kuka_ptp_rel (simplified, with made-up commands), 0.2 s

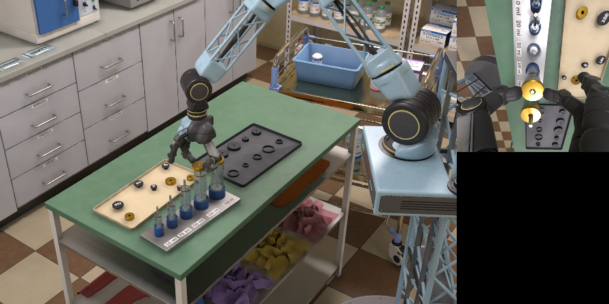R joints 29 37 32 110 -29 41 57, 680 -45 180, 0 0 -100, 80 -60 0, 36, tips 0 -31 158, 30 95 176, 0 28 160, -30 95 176. Torso joints 625. Camera 464 1643 1300, 6 -84 -53, -100 -7 0

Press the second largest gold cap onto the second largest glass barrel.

PTP_REL {A1 -0.65, A2 1.19, A3 -0.84, A4 0.18, A5 -0.96, A6 -1.35, A7 0.77}
GRIP(21.3)
